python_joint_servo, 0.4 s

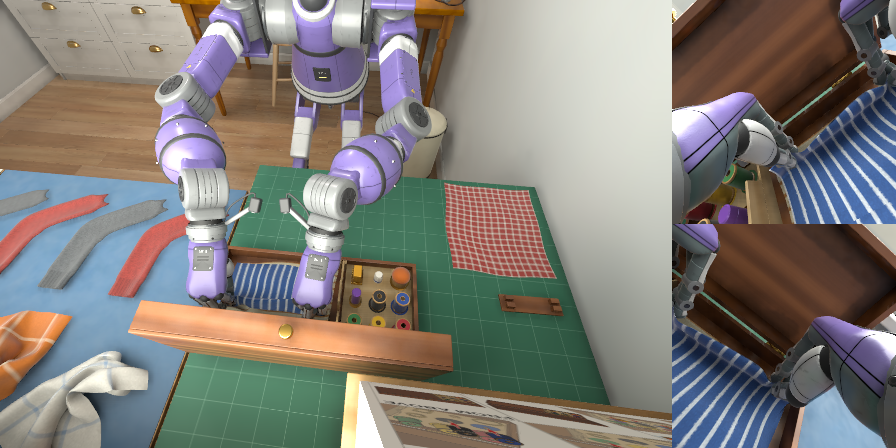R joints 113 16 -71 52 48 -56 34, 774 -84 812, 12 2 -99, 99 11 13, 0, tips 15 33 124, 22 44 123, 6 44 124, -10 43 56. L joints 106 11 -53 53 35 -64 28, 766 73 810, 9 -1 -100, -99 11 -9, 0, tips 16 -38 127, 25 -49 125, 8 -49 127, -10 -43 56. Torso joints 274. Base. Camera 978 147 1379, -58 -7 -81, -11 99 0
right.servo_j([1.968, 0.276, -1.244, 0.916, 0.835, -0.969, 0.599])
right.gripper.move(0.000)
right.move_thumb(0.015, 0.033, 0.124)
right.move_index(0.022, 0.044, 0.123)
right.move_middle(0.006, 0.044, 0.124)
right.move_ring(-0.010, 0.043, 0.056)
left.servo_j([1.848, 0.193, -0.929, 0.923, 0.616, -1.112, 0.486])
left.gripper.move(0.000)
left.move_thumb(0.016, -0.038, 0.127)
left.move_index(0.025, -0.049, 0.125)
left.move_middle(0.008, -0.049, 0.127)
left.move_ring(-0.010, -0.043, 0.056)
torso.move(0.274)
base.move(0.000, 0.000, 0.000)

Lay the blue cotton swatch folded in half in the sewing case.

right.servo_j([1.958, 0.263, -1.246, 0.890, 0.819, -0.939, 0.598])
right.move_thumb(0.016, 0.048, 0.119)
right.move_index(0.021, 0.040, 0.121)
right.move_middle(0.005, 0.039, 0.121)
left.servo_j([1.841, 0.183, -0.932, 0.897, 0.599, -1.079, 0.488])
left.move_thumb(0.016, -0.063, 0.118)
left.move_index(0.021, -0.039, 0.121)
left.move_middle(0.005, -0.038, 0.121)
